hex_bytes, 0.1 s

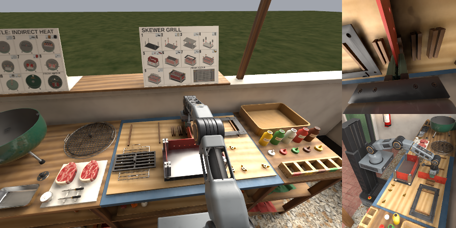R 111 640 668, 0 100 0, -99 0 -11, 3. Base. Camera 718, 0 63 77, 100 0 0

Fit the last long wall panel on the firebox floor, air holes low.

7FE7FC76A800800800FF9800800800
